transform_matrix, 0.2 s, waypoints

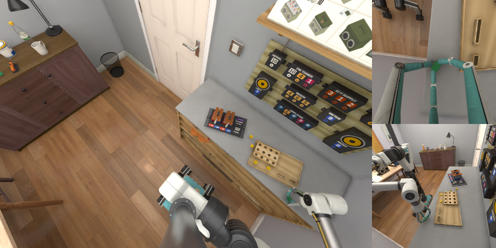R 404 -496 22, 0 0 -100, 89 -46 0, 21, tips 0 -12 197, 19 8 199, -17 8 199. Base. Camera 48 26 1043, 31 26 -91, 63 -77 -1
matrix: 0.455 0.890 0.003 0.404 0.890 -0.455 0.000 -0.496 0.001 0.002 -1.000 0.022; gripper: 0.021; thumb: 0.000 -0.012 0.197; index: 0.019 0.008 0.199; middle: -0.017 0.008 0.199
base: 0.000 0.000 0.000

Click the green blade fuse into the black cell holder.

matrix: 0.062 0.998 -0.002 0.407 0.998 -0.062 -0.001 -0.513 -0.001 -0.001 -1.000 0.023; gripper: 0.006; thumb: 0.000 -0.008 0.196; index: 0.005 0.004 0.195; middle: -0.003 0.002 0.195
